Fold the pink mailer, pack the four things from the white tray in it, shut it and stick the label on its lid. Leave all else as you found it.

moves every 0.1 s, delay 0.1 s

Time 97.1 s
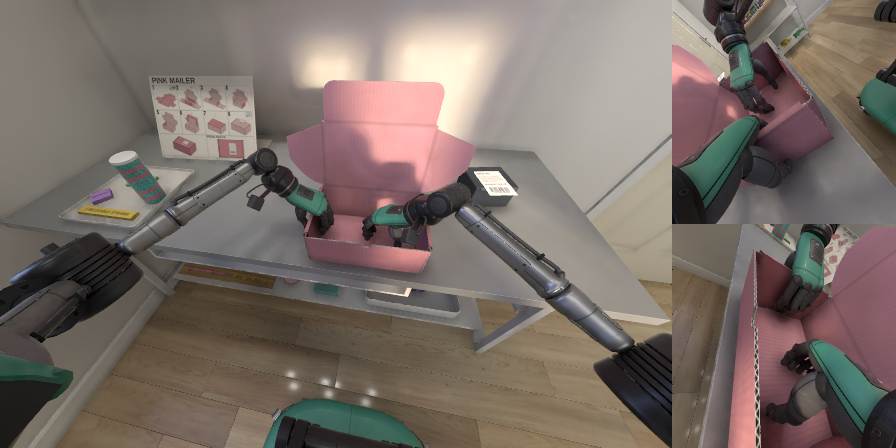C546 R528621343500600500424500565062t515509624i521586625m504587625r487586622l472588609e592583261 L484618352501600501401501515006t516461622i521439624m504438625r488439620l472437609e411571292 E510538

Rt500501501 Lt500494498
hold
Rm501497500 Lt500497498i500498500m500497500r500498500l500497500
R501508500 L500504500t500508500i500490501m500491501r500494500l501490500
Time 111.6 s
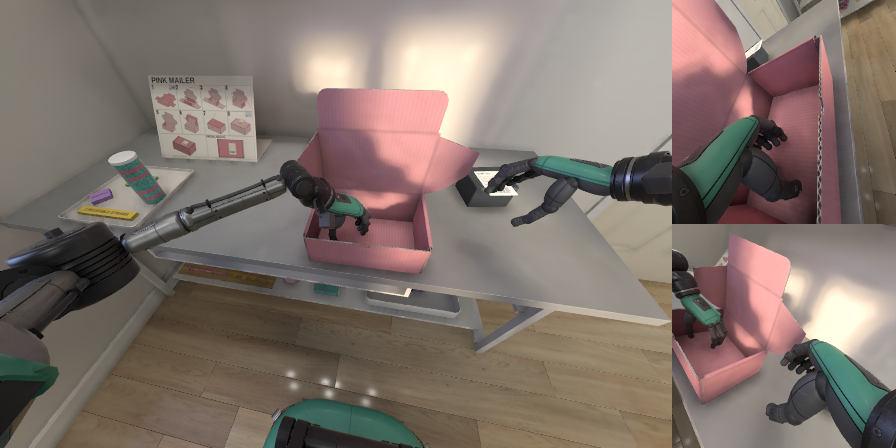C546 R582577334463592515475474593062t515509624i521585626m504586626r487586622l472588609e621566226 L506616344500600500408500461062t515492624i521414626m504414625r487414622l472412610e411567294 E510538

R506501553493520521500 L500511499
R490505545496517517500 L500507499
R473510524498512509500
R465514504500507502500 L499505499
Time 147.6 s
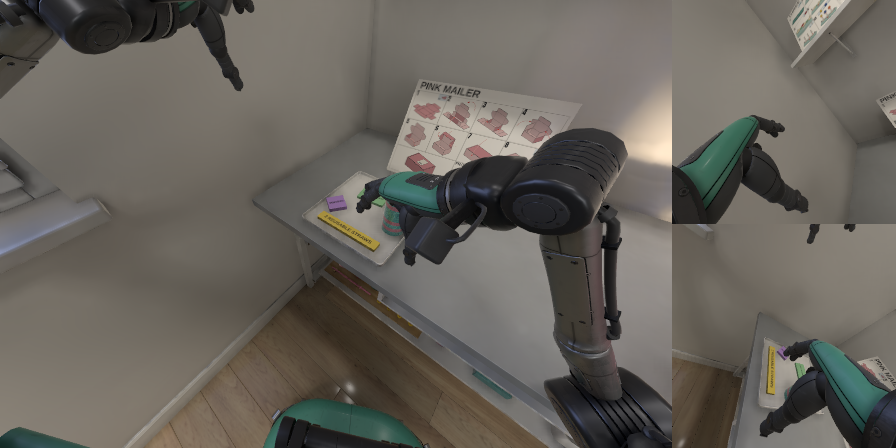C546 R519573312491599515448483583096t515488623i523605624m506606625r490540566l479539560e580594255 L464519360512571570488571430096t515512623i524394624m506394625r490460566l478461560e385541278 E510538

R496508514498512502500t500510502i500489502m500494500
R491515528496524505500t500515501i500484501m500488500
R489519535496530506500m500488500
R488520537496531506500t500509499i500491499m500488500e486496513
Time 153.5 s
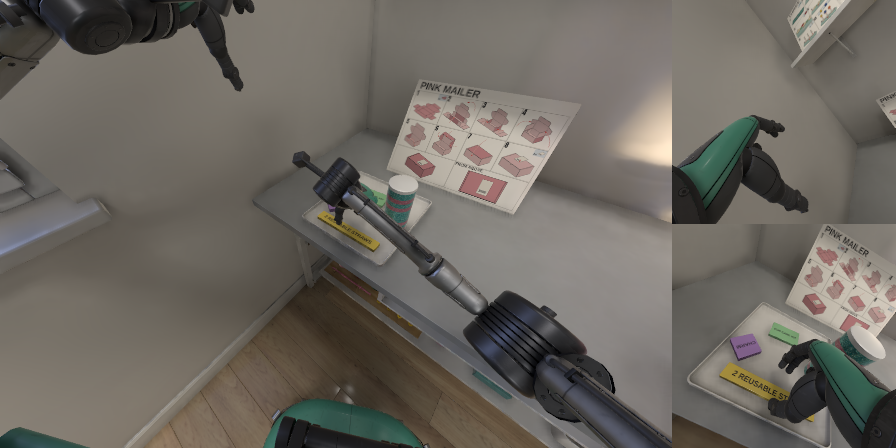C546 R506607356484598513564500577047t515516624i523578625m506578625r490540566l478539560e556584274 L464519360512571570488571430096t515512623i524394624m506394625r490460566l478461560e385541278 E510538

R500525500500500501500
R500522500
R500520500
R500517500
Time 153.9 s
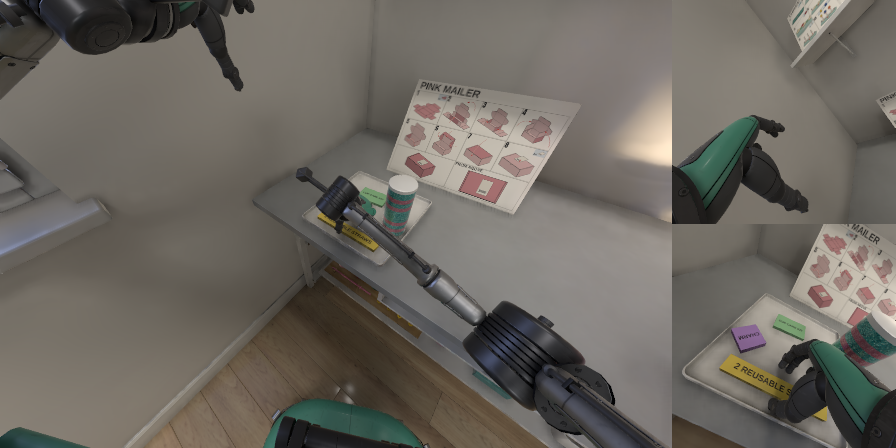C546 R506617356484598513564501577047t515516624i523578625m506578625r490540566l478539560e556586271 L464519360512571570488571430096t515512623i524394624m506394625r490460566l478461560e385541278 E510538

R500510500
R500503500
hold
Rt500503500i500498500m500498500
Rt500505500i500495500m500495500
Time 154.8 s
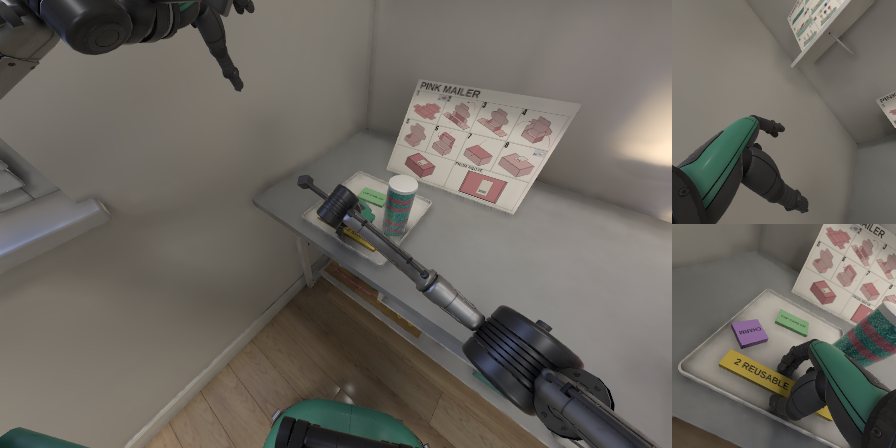C546 R506620357484598513564500577036t515521624i523572625m506572625r490540566l478539560e556588270 L464519360512571570488571430096t515512623i524394624m506394625r490460566l478461560e385541278 E510538

Rt500504500i500496500m500496500
Rt500504500i500496500m500496500
Rt500504500i500496500m500496500
Rt500499500i501500500m500496500
Rt500504499i500499500m500499500l501500499
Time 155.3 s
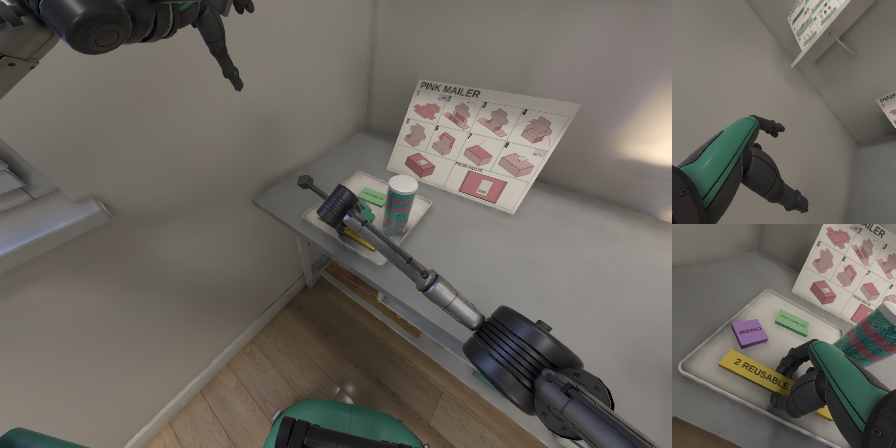C546 R506620357484598513564500577028t515525625i523567626m506568625r490540566l478539560e556588270 L464519360512571570488571430096t515512623i524394624m506394625r490460566l478461560e385541278 E510538

Rt501510498i499496499m500498499r500500498l501501498
Rt501516496i499493498m500496498r500500497l501500497
Rm500495498r500500497l501500497
Rt501515496i499492498m500493498r500500497l501500497
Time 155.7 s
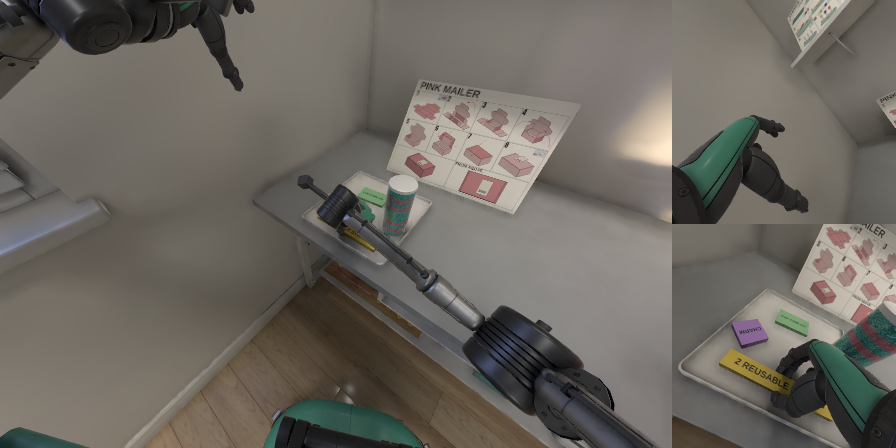C546 R506620357484598513564500577026t515526624i523567625m506567625r490540564l479539558e556588270 L464519360512571570488571430096t515512623i524394624m506394625r490460566l478461560e385541278 E510538

Rr500500497
Rr500500497l500500498
Rr500500497l500500498
hold
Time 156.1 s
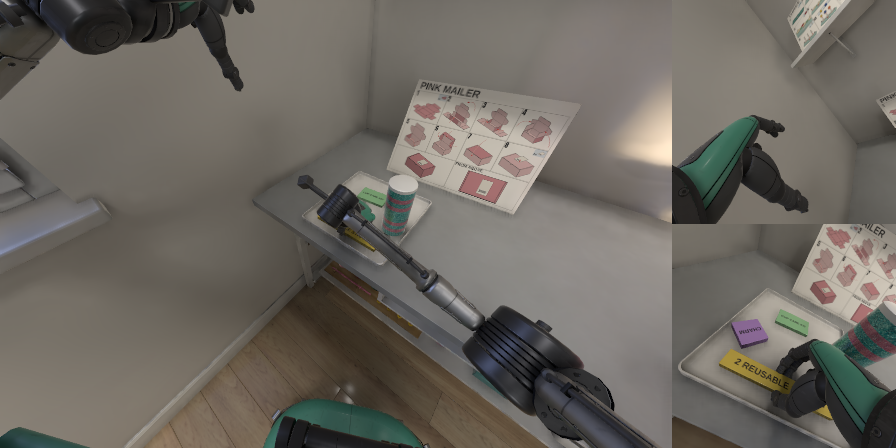C546 R506621357484598513564500577025t515527624i523567625m507567625r490540560l479539555e556588270 L464519360512571570488571430096t515512623i524394624m506394625r490460566l478461560e385541278 E510538

Rm499494498r500501498l500501498
hold
hold
Rr500501499l500501499
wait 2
Rr499501499l500501499
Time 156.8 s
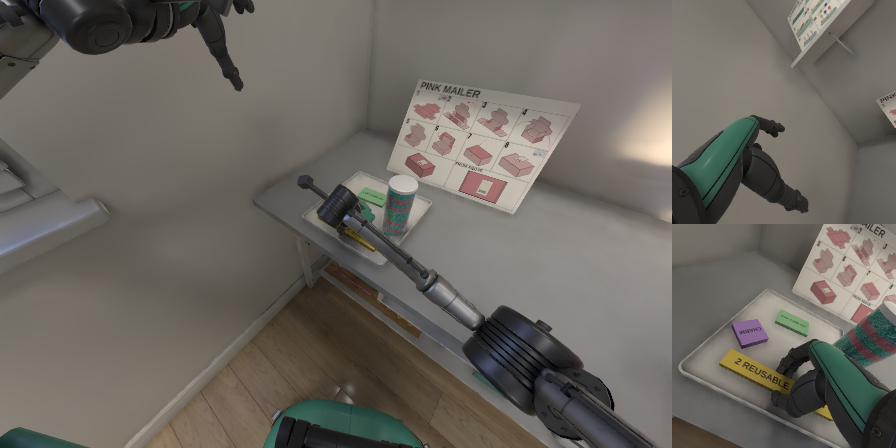C546 R506620357484598513564500577025t515527624i523567625m506567625r490542557l478542551e556588270 L464519360512571570488571430096t515512623i524394624m506394625r490460566l478461560e385541278 E510538

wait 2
R501483497501497499500
R502466493501494499500e512494505
R505454486502489498500
R507453478502484497500 L501500500
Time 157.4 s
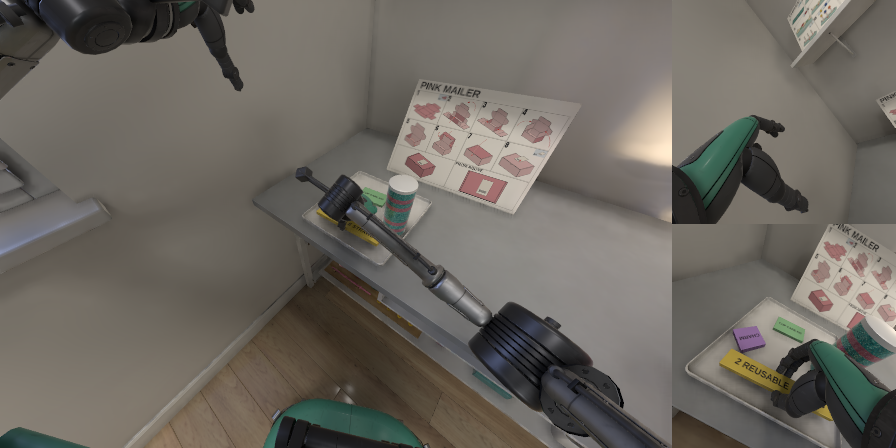C546 R506611355484598514560499580025t515527624i523567625m506567625r490542556l478542551e559587271 L464519360512571570488571430096t515512623i524394624m506394625r490460566l478461560e385541278 E510538

R509453472503479496500 L503506501499502502500
R510456470503477495500e536491499 L506514504498505504500t500491502i500503501m500502500
R509466471503477495500e535489498 L510528508496510507500t500489502i500508501m500508500
R508475474502479496500 L514540512494514509500i500511501m500512500
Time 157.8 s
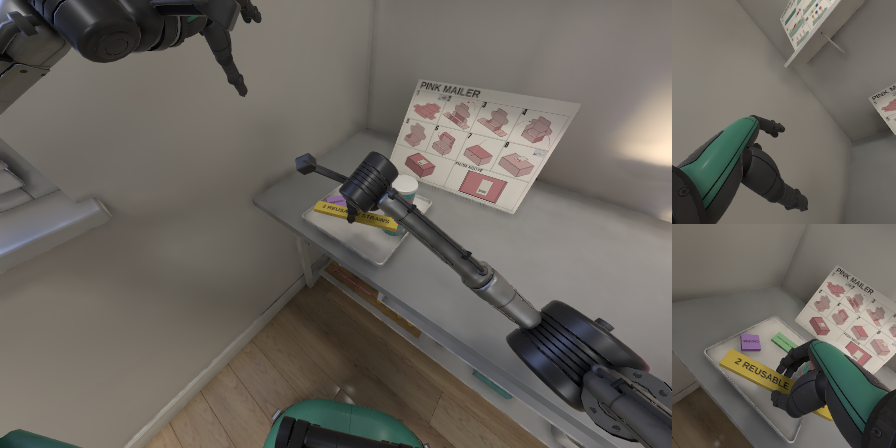C546 R510593344486598514534491594025t515527624i523567625m506567625r490542556l478542551e571584271 L466522361513572568482569430096t515508624i524396625m506395625r490460566l478461560e385541278 E510538

R507482476502481496500 L518550515492517512500t500494500i500512500m500512500
R507486477502482496500 L521556516491519513500t500496500i500504500m500505500
R507488479502483497500t500514497r500501499 L523559517491520514500t500496500i500504500m500504500
R507488479502483497500 L523559517491521514500t500496500
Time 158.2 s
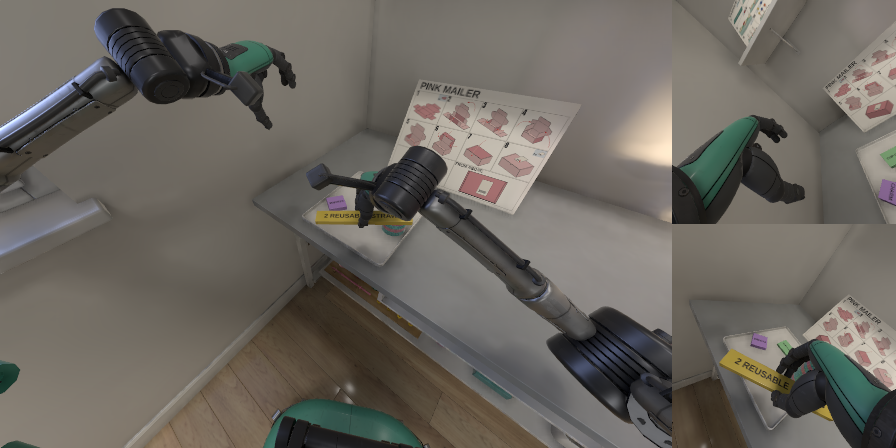C546 R513585334488598514507487599025t515527624i523567625m506567625r490542556l478542551e582582268 L474544367515582555453555431077t515499624i524407626m506407625r490460566l478461560e386545279 E510538

R507488479502483497500 L523559517491521514500t500490500i499506500m500506499r500500498l500499498
R507488478502483497500 L523558517491521514500t500498500i500501500m500501500r500500499l500499500e523509523
R507489478502483497500 L524558517491521514500t500502500i500499500r499500500e528508525
R507489479502483497500 L524558517491520514500r500500501
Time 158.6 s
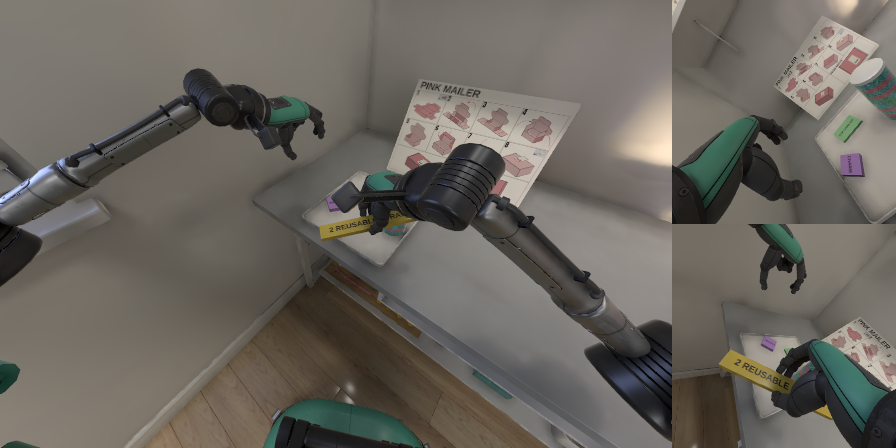C546 R516580325489598514482484597025t514527624i523566625m506567625r490543556l478542551e590581263 L483569374511591539425533443067t515493625i523411626m506411625r490460565l478461559e394550287 E510538

R507488479502484497500 L524558517491520514500
R506489479502484497500 L524558516492520514500
R506490481502485497500 L523551516493518512500
R506491484501487497500 L521543514494514510500
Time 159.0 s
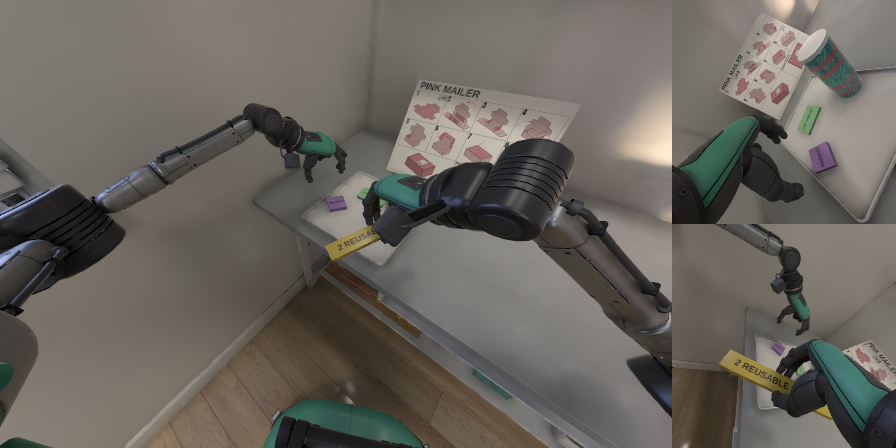C546 R518576316490598515459482589025t514527625i523566625m506567625r490543556l478542551e598579259 L493594380502597525407511465072t515497625i524410626m506410625r490460566l478460559e410555298 E510538

R504493488501491498500 L515530510496510507500
R502495492500494499500 L509518506498506505500
R500498496500497500500 L503508504
hold
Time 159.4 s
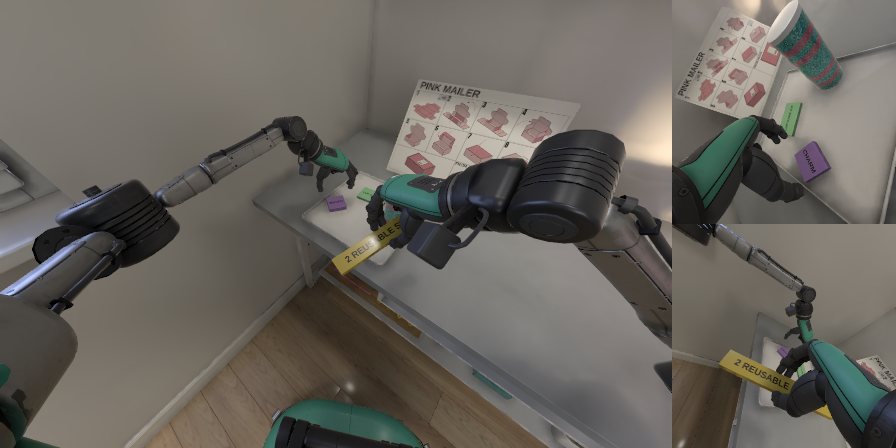C546 R520573312491598515448482583025t514527625i523566625m506567625r490543556l478542551e602577256 L499606384495598520403500477072t515497625i524410626m506410625r490460566l478460559e426557304 E510538

hold
hold
hold
Rt502514496i500493498m500493498 L500510499500501500500
L499521498500502500500
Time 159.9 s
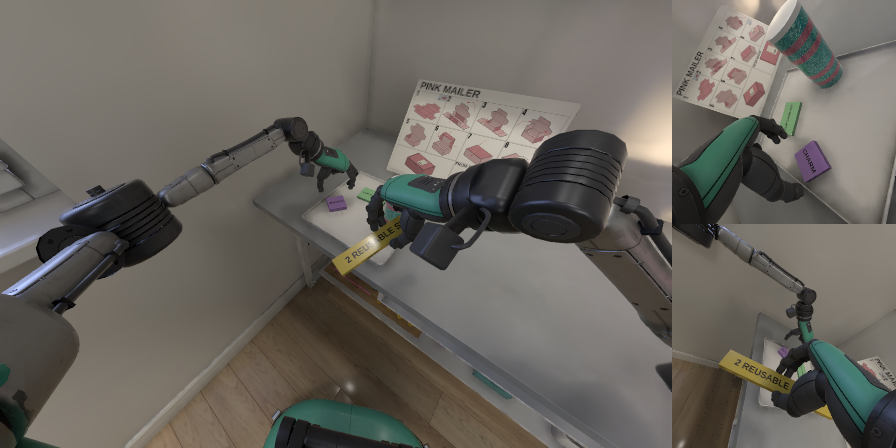C546 R520573312490598515448482583025t514527624i523566625m506567625r490543556l478542551e602577256 L499606384495598520403500477072t515497625i524410626m506410625r490460566l478460559e427557304 E510538

L499525498500502500500
L499522500
L500519500
L500517499
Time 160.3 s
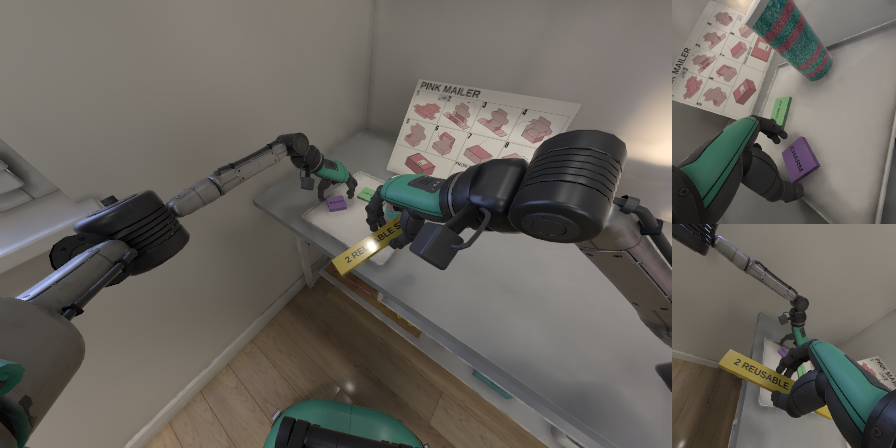C546 R520574312490598515448482583025t515527624i524566625m506567625r490543556l478542551e602577256 L498616384496598520402500479072t515497625i524410626m506410625r490460566l478460559e429561303 E510538

L500510499
Le500498501
hold
Lt500498500i500502500m500503500
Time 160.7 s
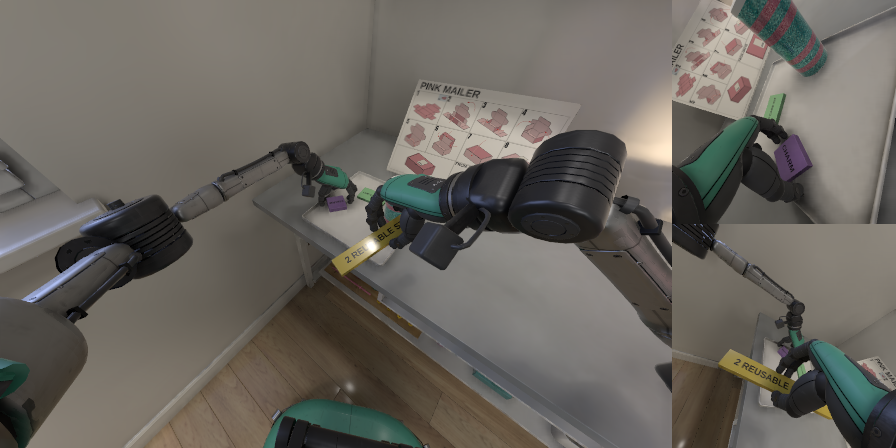C546 R520574312490598515448482583025t515527624i524566625m506567625r490543556l478542551e602577256 L498620384496598520402500479072t515497625i524410626m506410625r490460566l478460559e429563303 E510538

Lt500496500i500504500m500505500
Lt500496500i500504500
Lt500496500i500504500m500505500
Lt500496500i500505500m500505500
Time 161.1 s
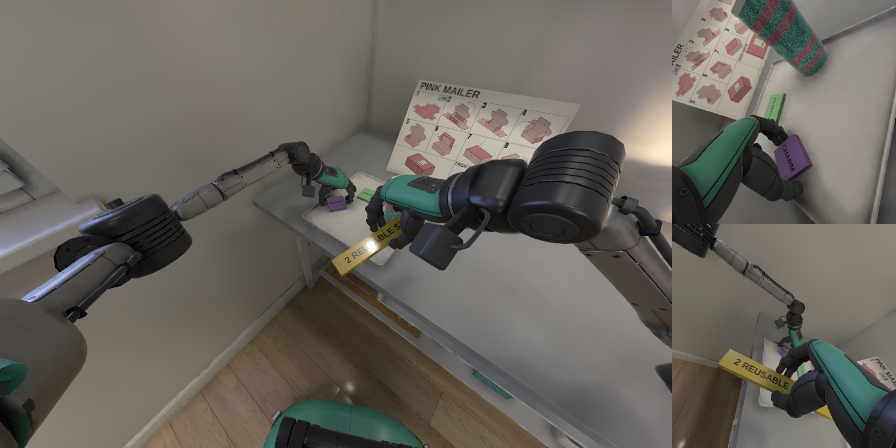C546 R520574312490598515448482583025t515527624i524566625m506567625r490543556l478542551e602577256 L498620384496598520402500479064t515493625i524413625m506415625r490460566l478460559e429562303 E510538

Lt500496500m500505500
Lt500496500i500505500m500505500
Lt500496500i500505500m500505500
Lt500496500i500505500m500505500
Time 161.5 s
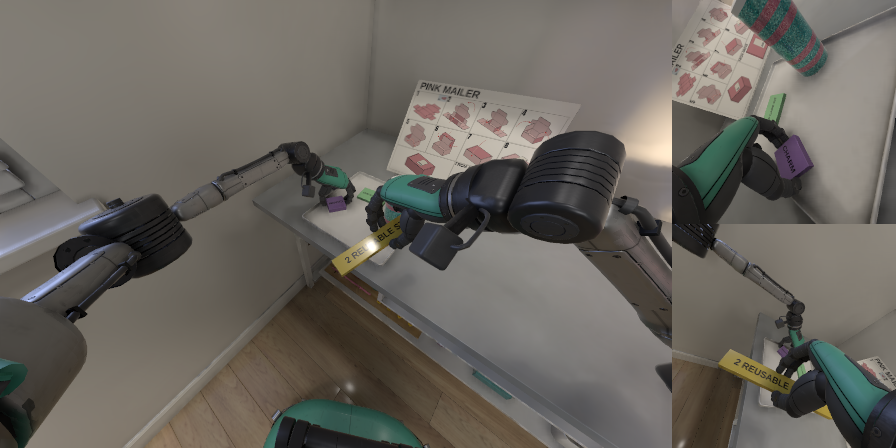C546 R520574312490598515448482583025t515527624i524566625m506567625r490543556l478542551e602577256 L498620384496598520402500479054t515489625i524419626m506420626r490460566l478460559e429562303 E510538

Lt500501500i500505500m501500500
Lt499500500i500501500m500501500
Rt503514496 Lt500493500i500502500m500503499r500500499l501500499
Lt501486498i500504499m500506498r500500497l501500498
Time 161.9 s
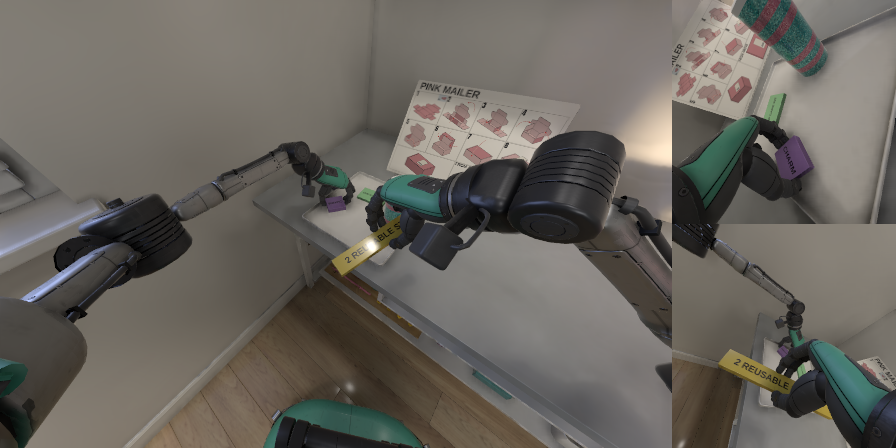C546 R520574312490598515448482583025t515527624i524566625m506567625r490543556l478542551e602577256 L498620384496598520402500479053t515490625i524422626m506422626r490460566l478460559e429562303 E510538

Lt501483498i499506499m500508498l501500497
Lt501485498r500500497
Lt501485498i499508499m500509498r500500497l500500498
Lr500500497l500500498
Lr500500497l500500498
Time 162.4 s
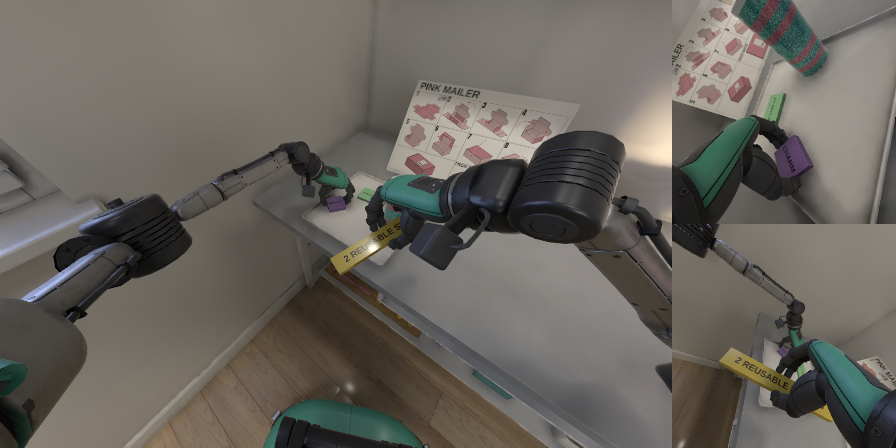C546 R520574312490598515448482583025t516527624i524567625m506566625r490543556l478542551e602577256 L498620384496598520402500479049t516487624i523422625m506422625r490460562l479460556e429562303 E510538

hold
L500497500r500499497l500499498
Rt500514496 L498484498
L494468495500498499500
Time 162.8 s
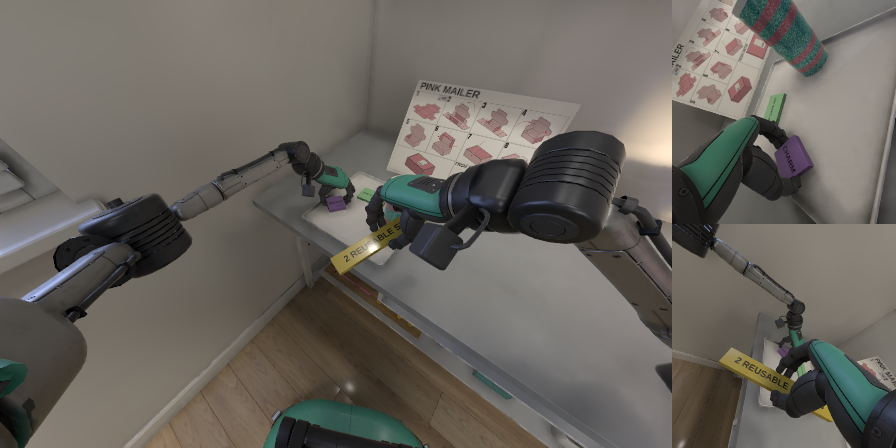C546 R520574312490598515448482583025t516527624i524567625m506566625r490543556l478542551e602577256 L498619383496598520402500479049t516487624i523422625m506423625r491460558l479460553e429562303 E510538

R500499499 L487458489500494498500r499499498l500499498
L480456483499491497500
L472455477498488496500
L467456472498485495500t500485498r500498499
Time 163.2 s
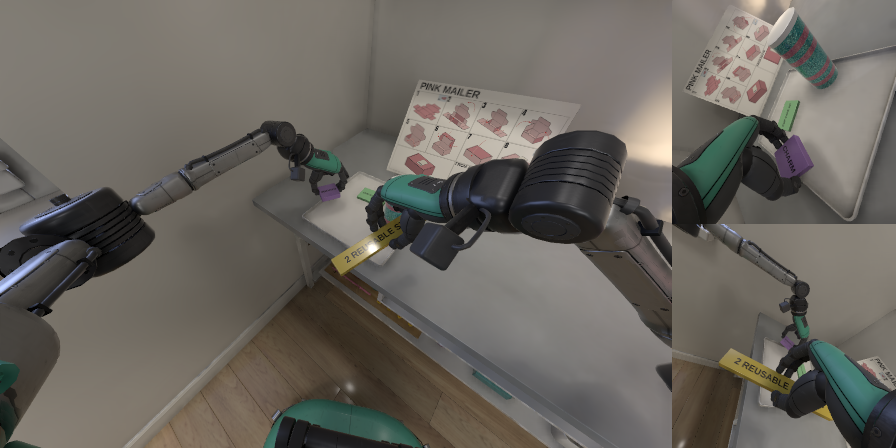C546 R520574312490598515448482583025t516527624i524566625m506566625r490543556l478542551e602577256 L492602378497598520405503470049t516487624i523422625m506423625r490459556l478458551e418558301 E510538

L462460468498483494500e448483472
L460465466498482493500e449482466
L457470464497481493500
L454474462497480493500
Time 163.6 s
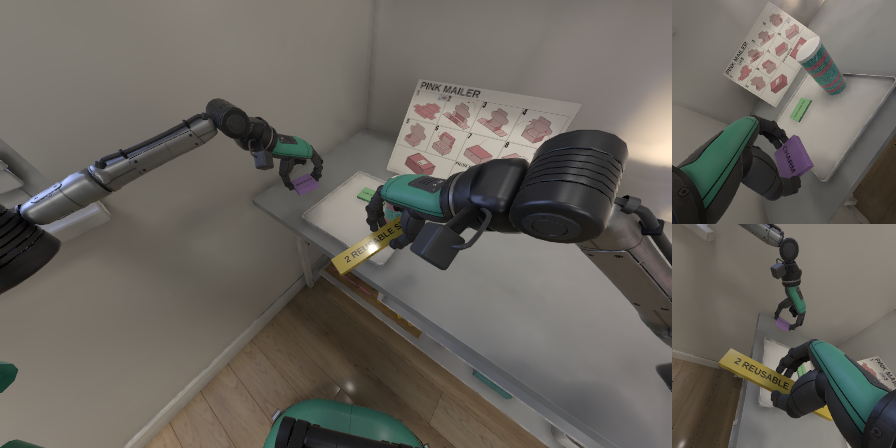C546 R520573312490598515448482583025t516527624i524566625m506566625r490543556l478542551e602577256 L477586365501598518415510448049t515487624i523422625m506423625r490457556l478458551e397551290 E510538

L453476460497480493500
L454478461498480493500
L458480465498482494500
L465482470498484495500
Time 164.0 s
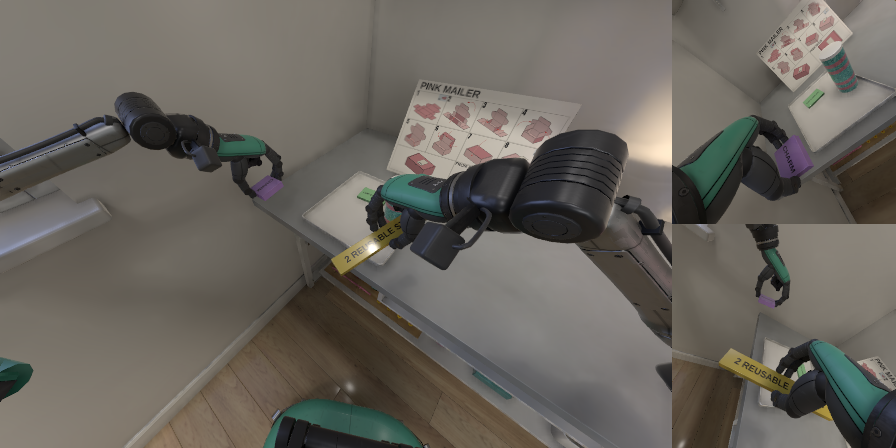C546 R520573312490598515448482583025t516527624i524566625m506566625r490543556l478542551e602577256 L456576347507599516437517424049t515487624i523422625m506423625r490457556l478458551e377539263 E510538

L475487479498489496500
L484493487498493497500
L492497495
hold
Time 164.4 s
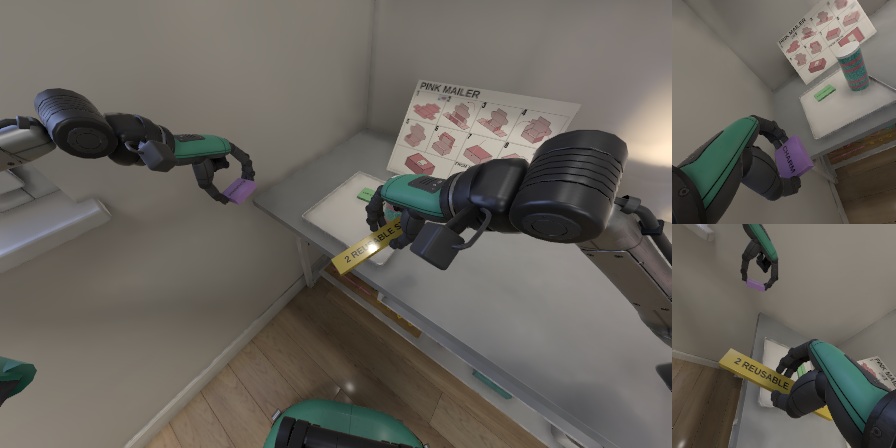C546 R520573312490598515448482583025t516527624i524566625m506566625r490543556l478542551e602577256 L449572341509598515447518417049t515487624i523422625m506423625r490457556l478458551e373534252 E510538

hold
hold
hold
B499497498
B497492495
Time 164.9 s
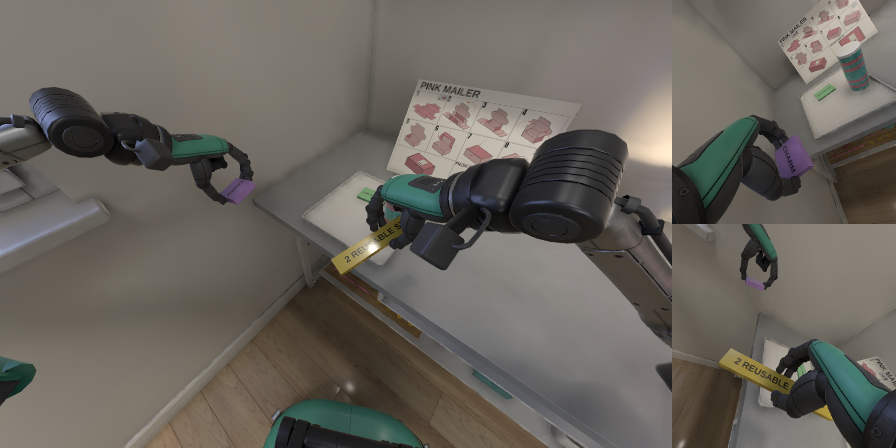C546 R520573312490598515448482583025t516527624i524566625m506566625r490543556l478542551e602577256 L448572341509599515447517417049t515487624i523422625m506423625r490457556l478458551e373534251 E510538

B494486491
L503498498 B492480487
B490473482
B488468479
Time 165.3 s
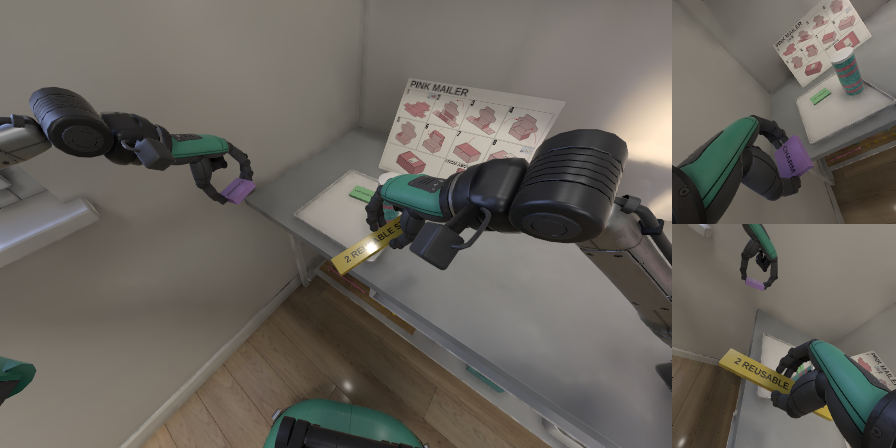C546 R520573312490598515448482583025t516527624i524566625m506566625r490543556l478542551e602577256 L448572341509599514447517417049t515487624i523422625m506423625r490457556l478458551e374534251 E510538

B485464476
B483460473
B482456470
Rt501514497m499493497 B480452468
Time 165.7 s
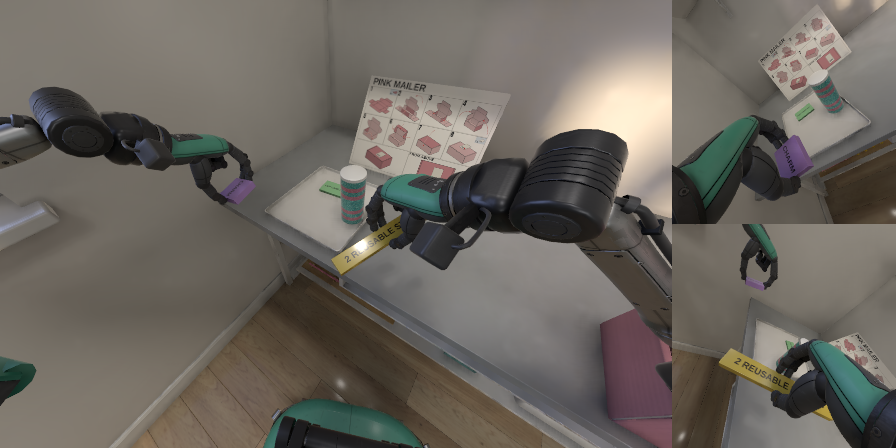C546 R520573312490598515448482583025t516527624i524566625m506566625r490543556l478542551e602577255 L448572341509599514447517417049t515487624i523422625m506423625r490457556l478458551e374534251 E510538

B479449467
B478447465
B478446464
B477445463
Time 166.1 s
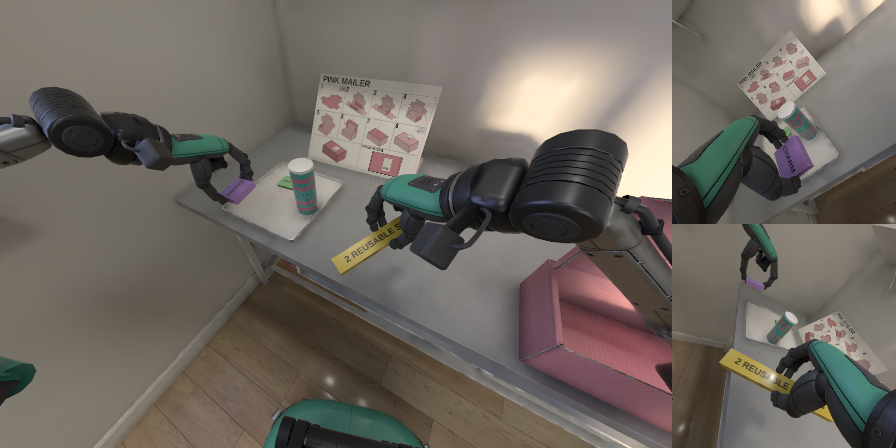C546 R520573312490598515448482583025t515526624i524566625m506566625r490543556l478542551e602577256 L448572341509599514447517417049t515487624i523422625m506423625r490457556l478458551e373534251 E510538

B477445463
B477445463
B477446464
B478448465
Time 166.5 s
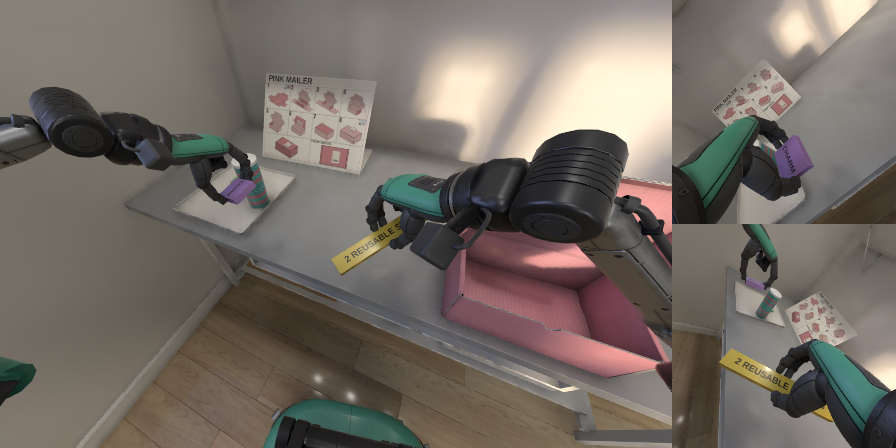C546 R520573312490598515448482583025t515526624i524566625m506566625r490543556l478542551e602577256 L448572341509599514447517417049t515487624i523422625m506423625r490457556l478458551e373534251 E510538

B479450467
B481453469
B483457472
B485462474
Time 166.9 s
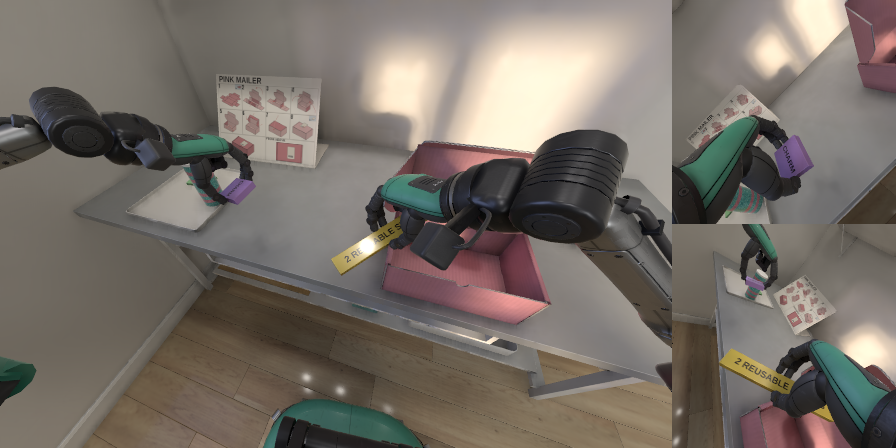C546 R520573312490598515448482583025t515526624i524566625m506566625r490543556l478542551e604577254 L448572341509599515447517417049t515487624i523422625m506423625r490457556l478458551e375534252 E510538

B486466477
B488471480
B490476484
B493482488
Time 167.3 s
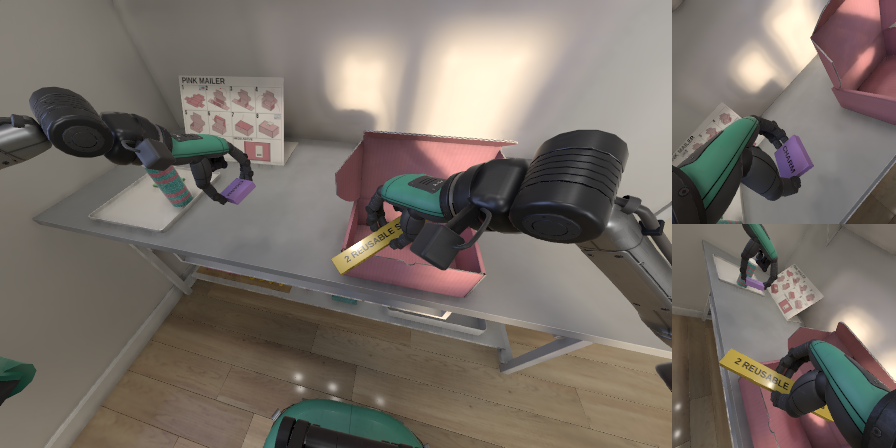C546 R520573312490598515448482583025t515526624i524566625m506566625r490543556l478542551e602577256 L448572341509599515447517417049t515487624i523422625m506423625r490457556l478458551e373534252 E510538

B496488492
B498494496
hold
hold
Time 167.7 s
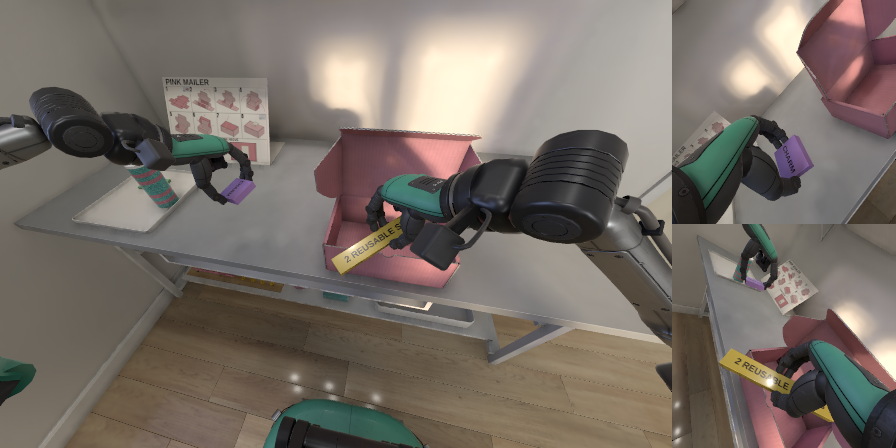C546 R520573312490598515448482583025t515526624i524566625m506566625r490543556l478542551e601577256 L448572341509599515447517417049t515487624i523422625m506423625r490457556l478458551e373534252 E510538

hold
hold
hold
R507508520499513504500
